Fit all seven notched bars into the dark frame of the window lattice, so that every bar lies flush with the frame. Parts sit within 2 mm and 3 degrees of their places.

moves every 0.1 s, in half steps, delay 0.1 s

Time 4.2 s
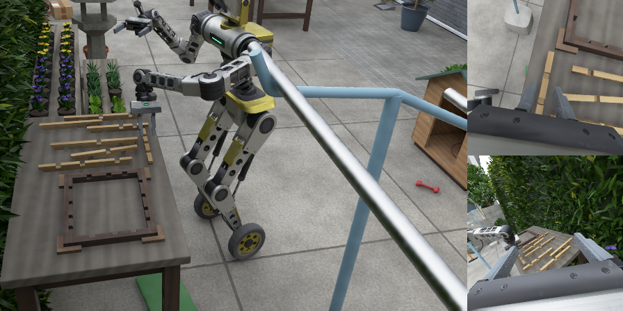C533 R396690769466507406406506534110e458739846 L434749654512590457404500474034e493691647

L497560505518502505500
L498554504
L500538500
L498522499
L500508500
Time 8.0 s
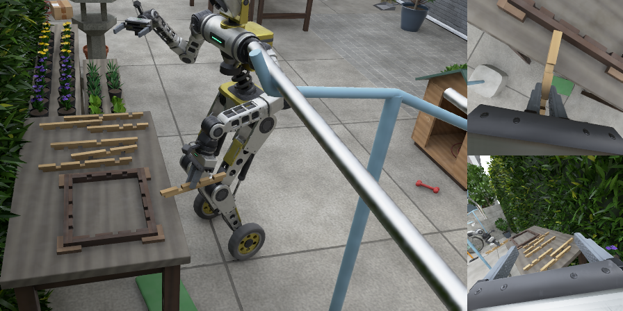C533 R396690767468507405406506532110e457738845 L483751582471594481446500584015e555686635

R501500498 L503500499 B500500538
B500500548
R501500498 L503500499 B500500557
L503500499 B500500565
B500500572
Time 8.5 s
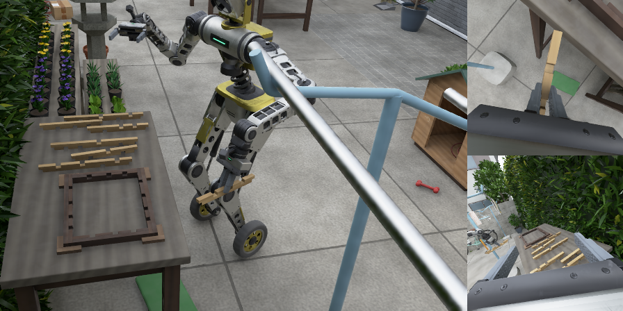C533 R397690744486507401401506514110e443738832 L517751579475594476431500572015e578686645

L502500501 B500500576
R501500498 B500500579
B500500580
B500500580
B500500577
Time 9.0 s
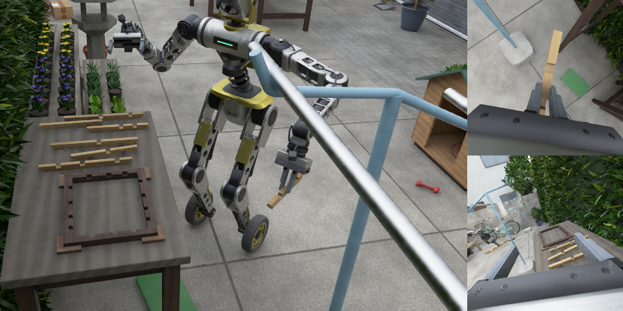C533 R406690713512507401401506488110e428738813 L564751585482594470415500552015e604686662

B500500573
R499500502 B500500568
B500500561
B500500552
L498500499 B500500543
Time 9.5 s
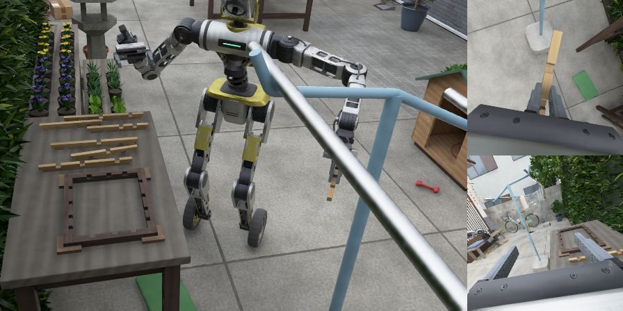C533 R423690685538507408408506462110e417738784 L610751604491594467404500527015e629686692

B500500532
R499500502 L498500499 B500500521
L496498498 B500500510
R496500503 B506500499
R497500501 B517500489
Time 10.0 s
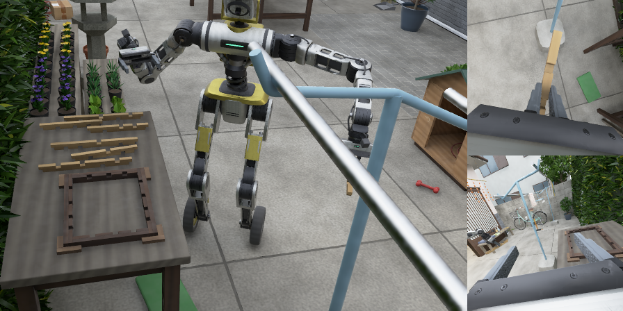C533 R428690679545507411410506456110e415738777 L620751610493594466402500520015e633686699

B532499481
B545499474
L497502496 B555499468
R498500499 L497502496 B560498464
B562498464
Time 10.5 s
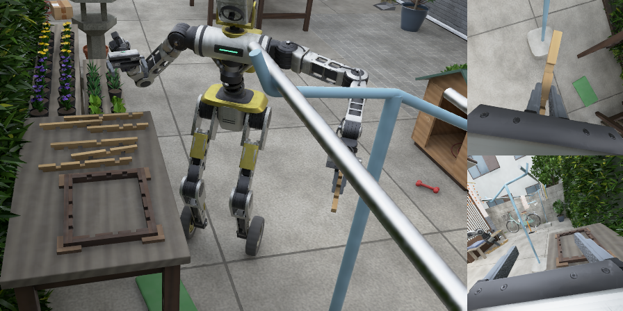C533 R416690667537507407407506464110e413738767 L601751582490594467404500529015e624686674

B559498465
B553498468
B543499474
B531499482
R504498502 L503498504 B517500490
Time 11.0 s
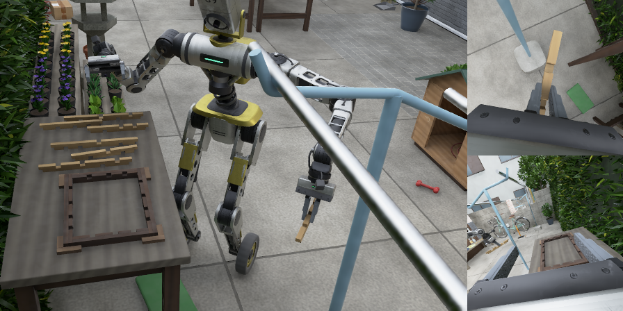C533 R398691651525507404403506475110e406738750 L571752544486594469408500540015e603686628

B505500494
B499500491
B498500481
B499500469
R497502501 L496500498 B500500458
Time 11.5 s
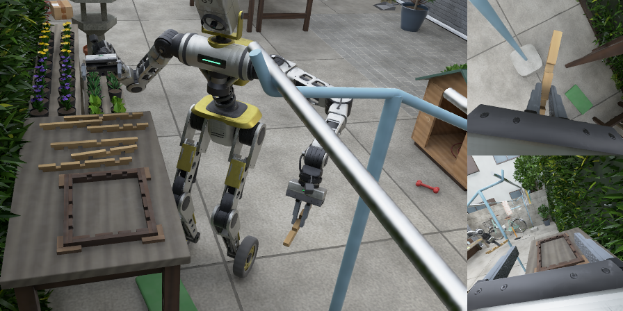C533 R394690656520507402402506481110e408738755 L561751540484594469411500545015e598686622

B501500449
B501500441
L498500499 B501500435
B500500429
B500500424
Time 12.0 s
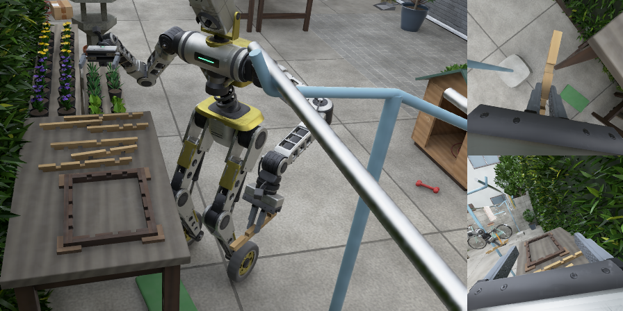C533 R384690682497507400400506503110e420738774 L521751531478594474423500564015e575686603

R499500502 B500500420
B500500419
R500500500 L497500501 B500500419
B500500420
L500500500 B500500423
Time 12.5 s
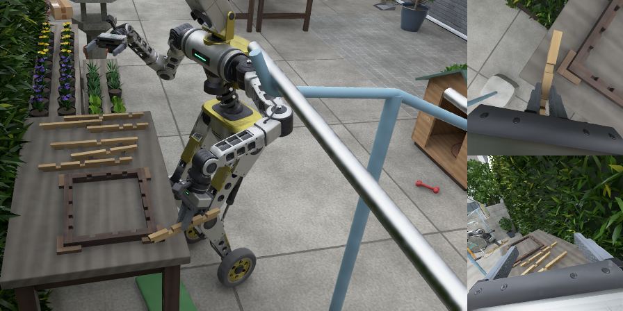C533 R381690714471507405405506530110e437738792 L472751532472594480443500582015e547687588

B500500427
B500500433
B500500440
B500500448
L503498499 B500500457
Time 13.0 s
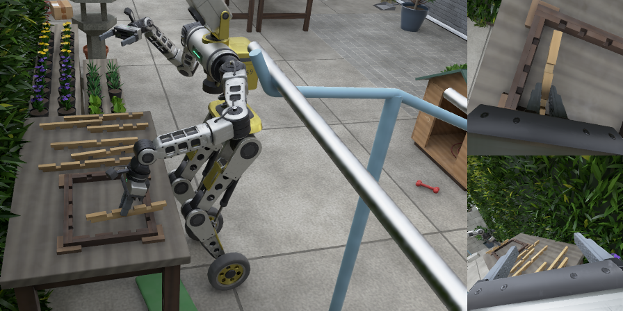C533 R385690745448507415415506552110e460738806 L428751545468594488465500594015e513687581

R499500497 B500500466
B500500477
L501500498 B500500488
L504500497
hold
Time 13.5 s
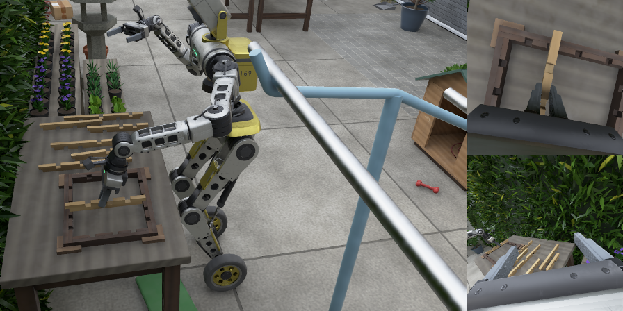C533 R389690755440507420420506560110e471738810 L414751552467594491474500597015e499686580

hold
hold
L505516498
L510530498
L508532498
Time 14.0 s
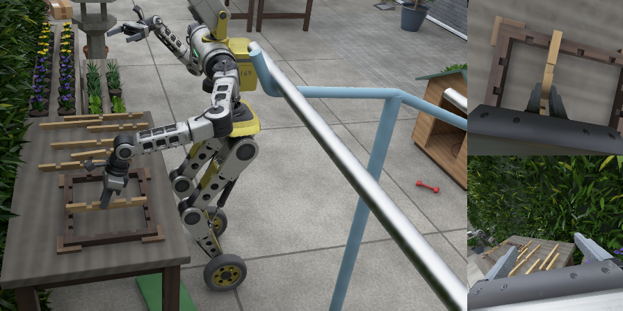C533 R389690755440507420420506560110e471738810 L415754552467594491474500597015e500687580

L503524499
L502522501
L505522503
L504514502
L500504500500498500500
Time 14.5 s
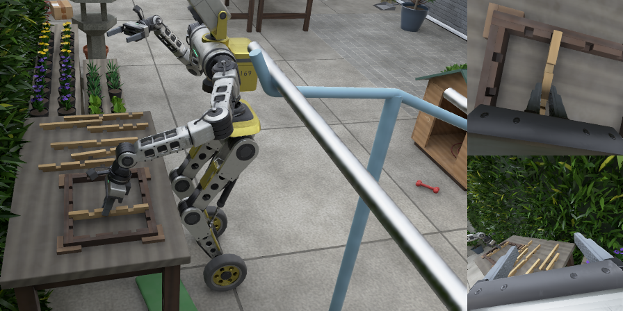C533 R389690755440507420420506560110e471738810 L416760552466594491474500597015e500688580

L496502500
L492502498
L494502499
L498504499
L500512500
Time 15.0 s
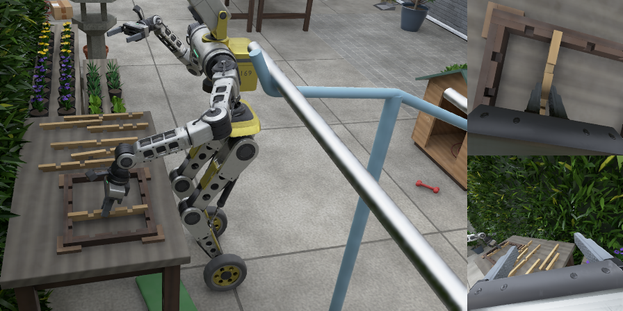C533 R389690755440507420420506560110e471738810 L415760552467594491474500596015e498689581

L502516501
L502512501
hold
hold
L502502501500500500519
hold
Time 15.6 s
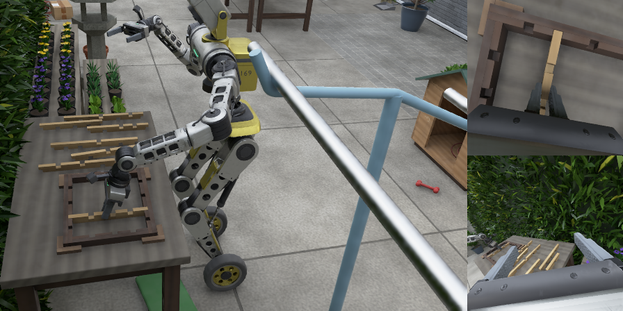C533 R389690755440507420420506560110e471738810 L415763552466594491474500596015e498689581

hold
hold
L498496499
L498480499
L496458503
L488438523499500502500
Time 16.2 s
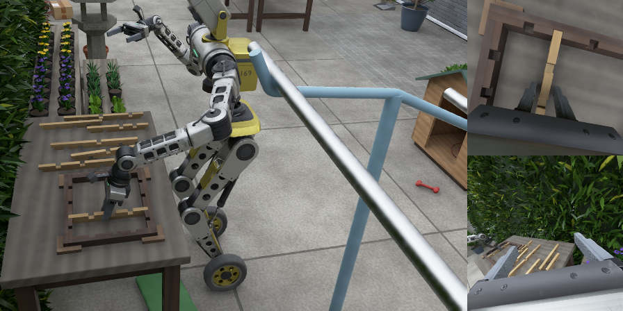C533 R389690755440507420420506560110e471738810 L415761552466594491474500596034e499689581

L474430548498500504500
L458446578499500506500
L448470597499500506500
L441486609499500506500
L440492613498498508500e452500506
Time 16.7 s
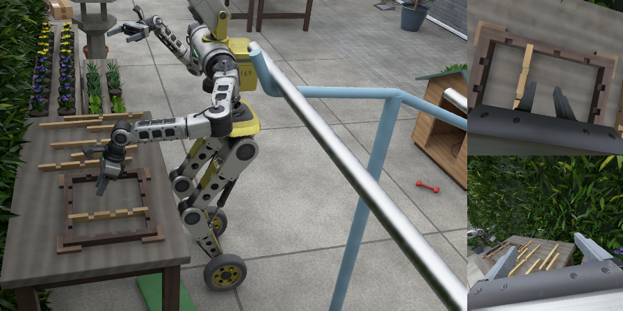C533 R389690755440507420420506560110e471738810 L407748567463592490474500596034e499686580

L442496612498498508500
L442498612498500508500
L440498611498500508500
L441498609498500508500
L446496605499500506500e423504529
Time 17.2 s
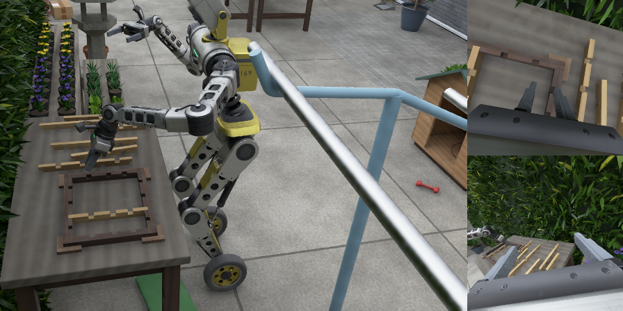C533 R389690755440507420420506560110e471738810 L391746597457589487473500596034e484688583

L450496598499498506500
L460496574499498506500
L474500548
L489500521
L496500507
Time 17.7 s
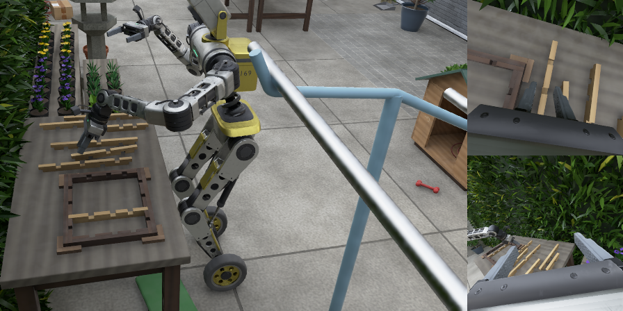C533 R389690755440507420420506560110e471738810 L380745619452587486472500596034e468689590

hold
hold
L505504503502500492500
L510510503506500480500
L516516504509500466500
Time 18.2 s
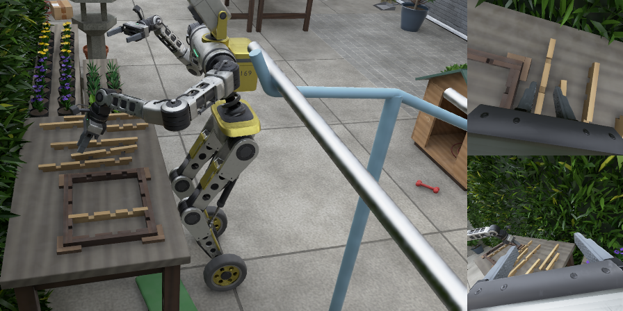C533 R389690755440507420420506560110e471738810 L380746620458590488472500596034e466689592

L522520505513500455500
L523526508516500449500
L523534508515502451500
L518552505510502464500
L510566503505500482500
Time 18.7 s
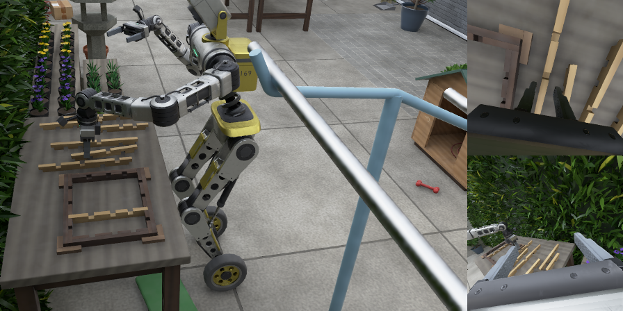C533 R389690755440507420420506560110e471738810 L385753622495600499473500596034e457690598

L504558500
L500536500501500498500
L500514500
hold
hold
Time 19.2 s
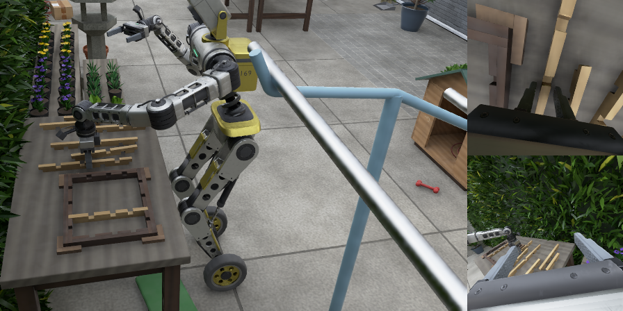C533 R389690755440507420420506560110e471738810 L386764622500600500473500596034e454695601

L500500500499500502466
hold
hold
hold
L500496500
L500478500
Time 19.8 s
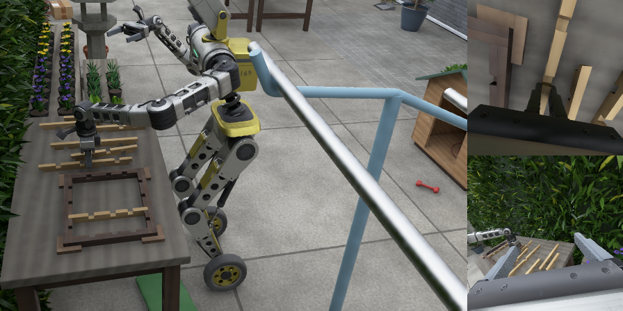C533 R389690755440507420420506560110e471738810 L386764622499600500473500596015e454695601

L501456494500504500500
L508438468501524498500
L517436434501548498500
L524456404500568500500
L529482391498582499500
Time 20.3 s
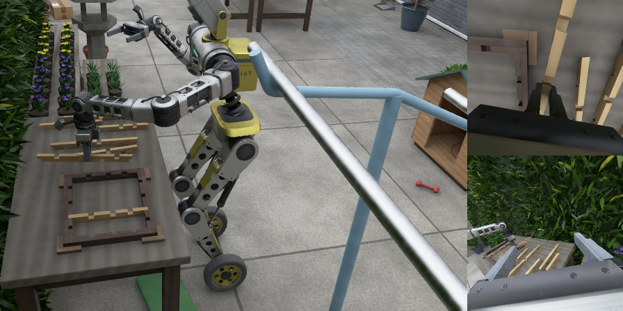C533 R389690755440507420420506560110e471738810 L389750610500600500504500600015e460689595

L530498385498588499500
L531502383500588500500
L531504383500588500500
L531506383500588500500
L529510386500586500500
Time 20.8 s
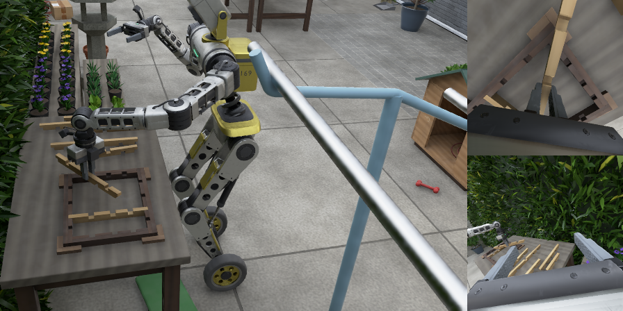C533 R389690755440507420420506560110e471738810 L397750582500600500569500573015e468688590

L527516394500580500500
L519522422497560501500
L511528454497538501500
L504520480500518500500
L501506494500506500500
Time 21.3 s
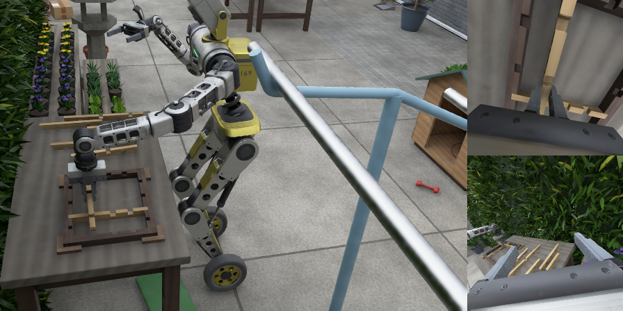C533 R389690755440507420420506560110e471738810 L402756561500600500596500527015e468690590

hold
hold
L500510500
L500520500
L500524500
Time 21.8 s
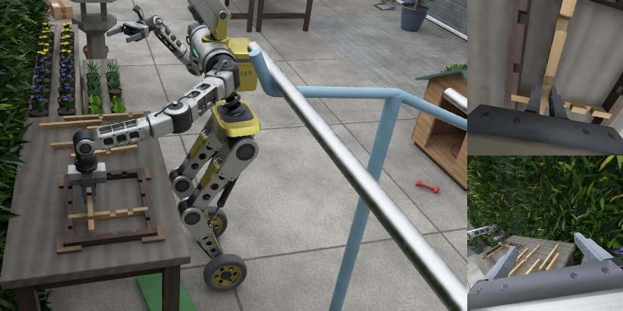C533 R389690755440507420420506560110e471738810 L402757561500600500596501526015e468691591

L502520496
L501512498
L499506502
L498502508
L497502510
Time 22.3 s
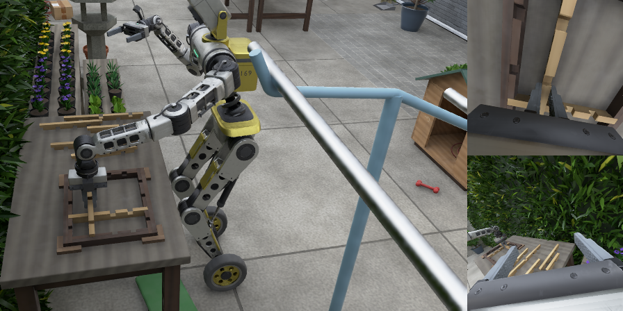C533 R389690755440507420420506560110e471738810 L403761561500600499596501526015e467693591

L497504505
L499506502
L500514500
L501520498
L499512497
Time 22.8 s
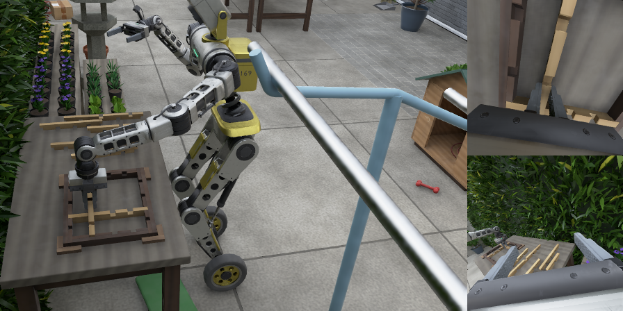C533 R389690755440507420420506560110e471738810 L403764561500600500596500526015e467694592

hold
hold
L501502498500500500519
hold
hold
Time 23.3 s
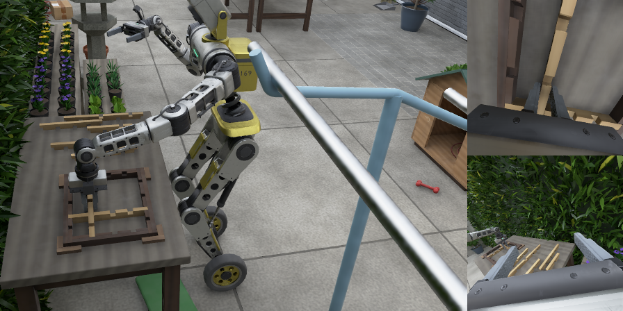C533 R389690755440507420420506560110e471738810 L403764561500600500596500526034e466694592

hold
L500496500
L499476502
L499454506500498500500
L498436538504488502500
L497432573510476503500
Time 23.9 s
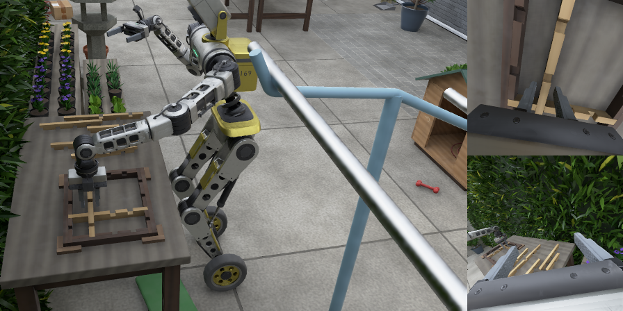C533 R389690755440507420420506560110e471738810 L402757562499600500596501528034e469691589

L497450607513464505500e542474477
L495476629517456507500
L493494639518452509500
L492500641517452511500
L492500641516452513500
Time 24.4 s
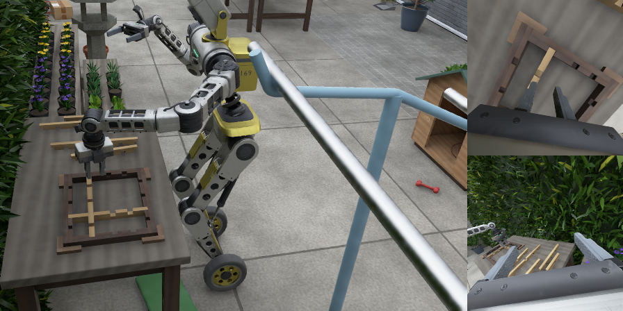C533 R389690755440507420420506560110e471738810 L401748593490599511580501560034e479688585

L493502639514452512500
L492500638513452514500
L490500638512452516500
L490500638511452517500e465506515
L491500636509450516500
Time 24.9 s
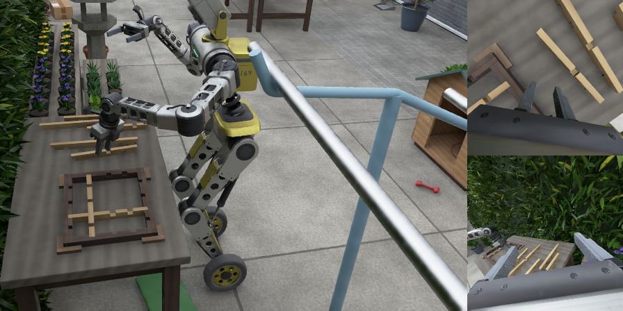C533 R389690755440507420420506560110e471738810 L399748626474596514551501586034e477690586

L490498633508450518500
L491498631506452519500
L491498631504452518500
L492498630503450520500
L492498625501452519500
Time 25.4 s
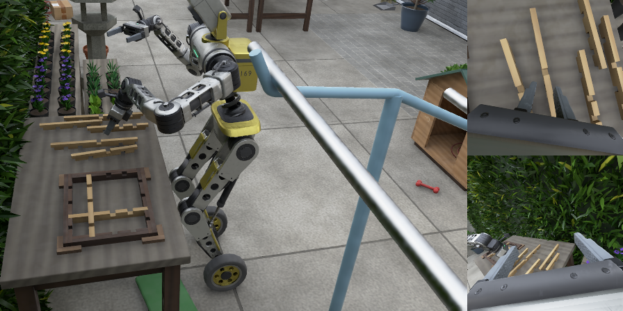C533 R389690755440507420420506560110e471738810 L396748665453588502505501600034e453698603

L493498614499456518500
L496496588500466513500e440516604
L499498561500478509500
L498498529500488504500
hold
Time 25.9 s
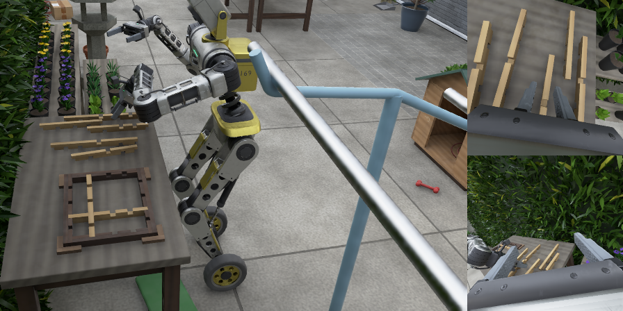C533 R389690755440507420420506560110e471738810 L395748689445582485474500597034e439703627

hold
hold
hold
L499520502
L499540502
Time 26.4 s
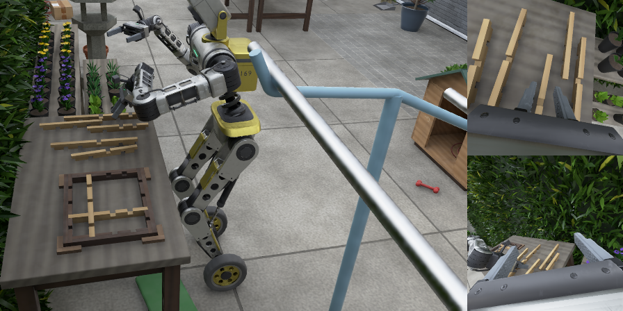C533 R389690755440507420420506560110e471738810 L395748689445582485473500596034e439703627

L499560502
L500564500
L500552500
L500530500
L500514500
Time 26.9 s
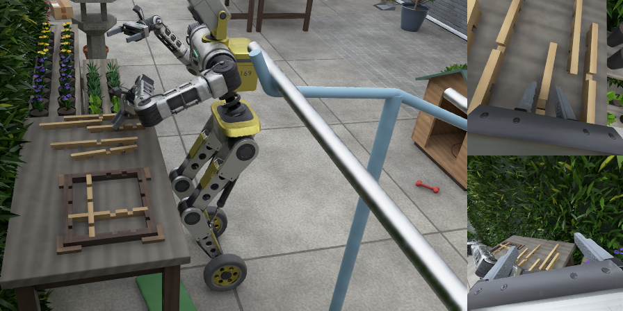C533 R389690755440507420420506560110e471738810 L395762689445582484473500596034e441710628

hold
hold
hold
L500498500500500500466
hold
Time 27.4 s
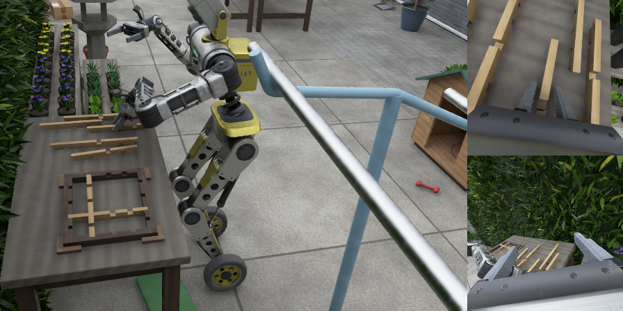C533 R389690755440507420420506560110e471738810 L395763689445582485474500596033e441710628

hold
hold
L500488500
L500468500
L501448480
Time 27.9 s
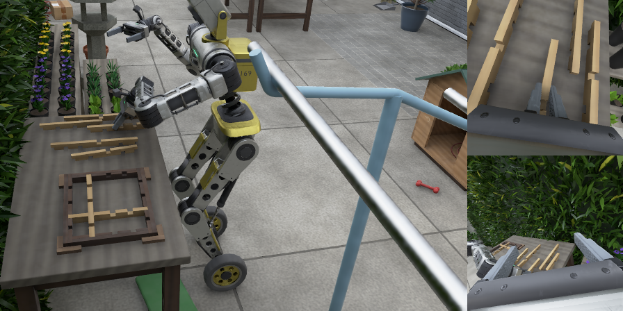C533 R389690755440507420420506560110e471738810 L395761689445582485474500596015e441710628

L505436444
L507444406
L511470379e559464391
L513492366
L514500364
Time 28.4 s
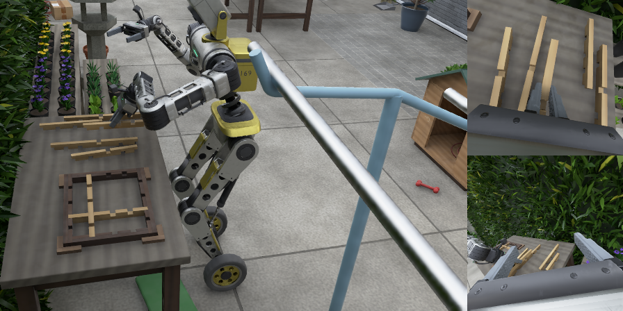C533 R389690755440507420420506560110e471738810 L397749668444582485474500596015e448701611

L514502364
L512504363
L513504362e608466433
L513502362
L512502363
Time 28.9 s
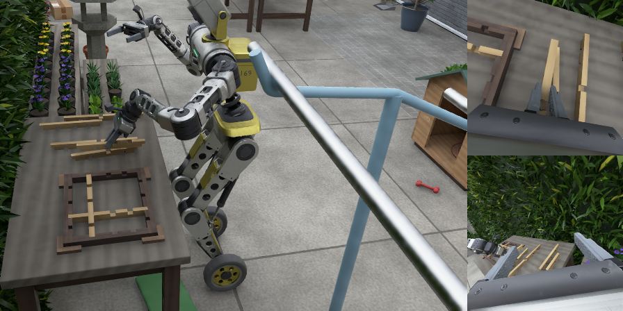C533 R389690755440507420420506560110e471738810 L401750628444582485474500596015e480693585

L512504363
L514506364
L514512369
L510520392
L505526428
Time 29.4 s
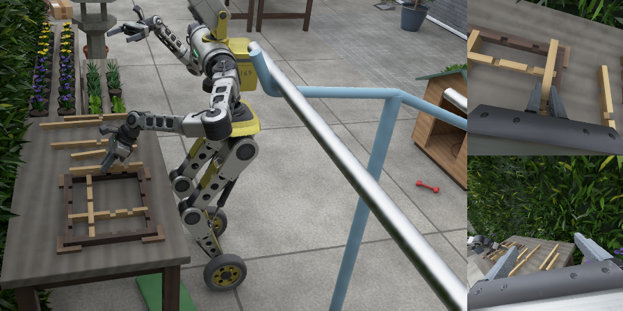C533 R389690755440507420420506560110e471738810 L404752594444582485474500596015e501689580

L502522462
L503512486
hold
hold
hold
L497510501
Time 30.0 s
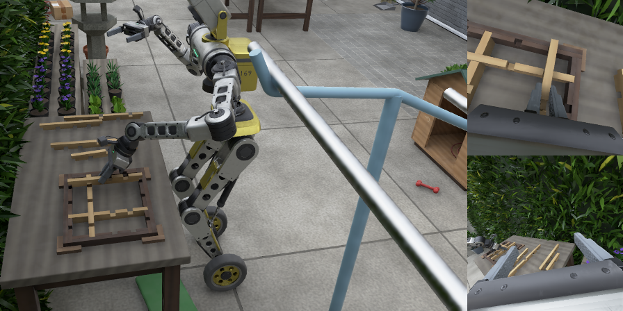C533 R389690755440507420420506560110e471738810 L404755589444582484473500596015e502689580

L497518501
L502522501
L505522503
L504514502
L500506500
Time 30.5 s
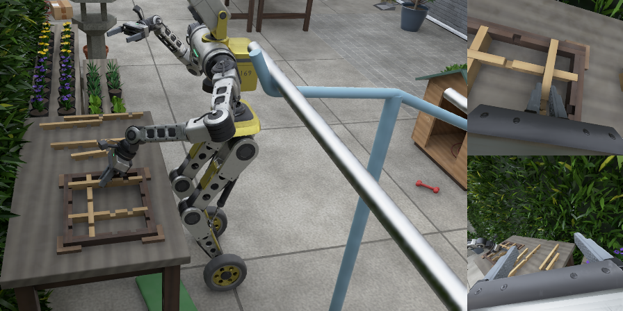C533 R389690755440507420420506560110e471738810 L404760589444582484473500596015e501691581

L496502500
L492502498
L494502499
L496506500
L498512499
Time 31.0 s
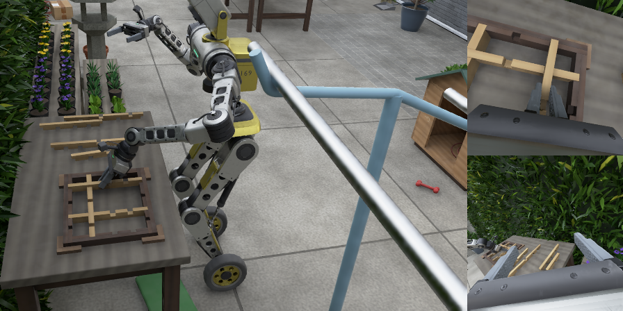C533 R389690755440507420420506560110e471738810 L404760589445582484473500596015e500691581

L500516500
L500512500
hold
hold
L500502500500500500519
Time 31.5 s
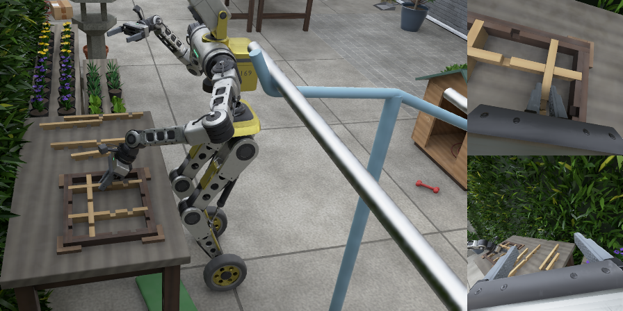C533 R389690755440507420420506560110e471738810 L404763589444582484473500596015e500692581

hold
hold
L500500500
L500488500e501488498
L500468500
